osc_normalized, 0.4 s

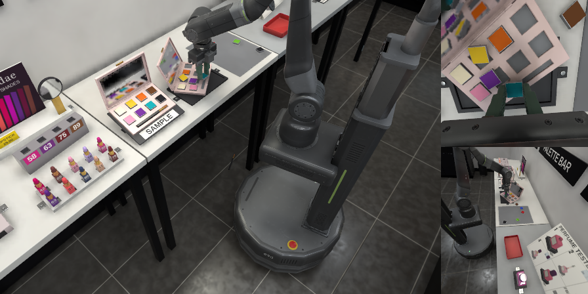R 474 8 904, 0 0 -100, -24 -97 0, 28. Camera -49 921 1708, 28 -58 -77, -89 -45 1

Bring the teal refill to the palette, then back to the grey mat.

[0.001, 0.005, -0.045, 0.000, 0.000, 0.000, 0.53]
